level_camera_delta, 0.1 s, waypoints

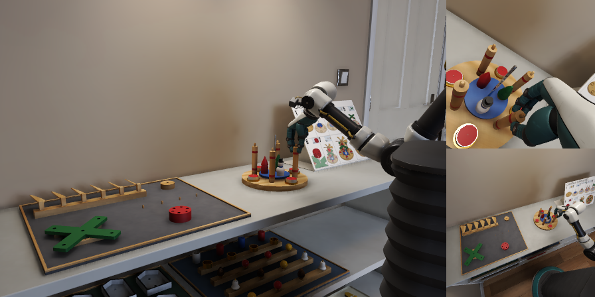R 260 257 1251, -1 100 -4, -44 3 90, 13, tips 14 33 124, 24 61 126, 6 61 125, -10 43 56, -22 42 51. Base. Camera 1205, 0 20 98, 100 0 0

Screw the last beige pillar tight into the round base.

R498500500499606496487t501509498i499497499m500496498r500499500l501499501 B500500499
